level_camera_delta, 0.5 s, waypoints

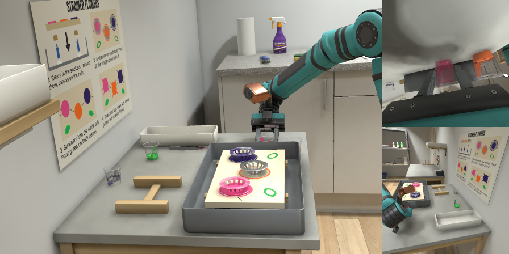R 207 519 1449, -21 55 -81, 97 0 -25, 46. Camera 550, -2 29 96, 100 8 0

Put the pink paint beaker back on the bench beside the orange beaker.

R500500500500500500524
